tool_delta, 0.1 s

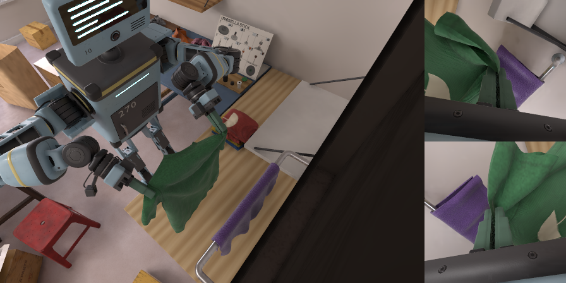R -197 610 264, 76 57 -32, -29 73 62, 3. L 7 611 490, 56 55 -62, 58 -79 -18, 2. Base. Camera 1854, -3 81 58, 100 4 0

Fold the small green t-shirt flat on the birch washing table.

R515489522503502502502 L489506532499500506498 B500500500
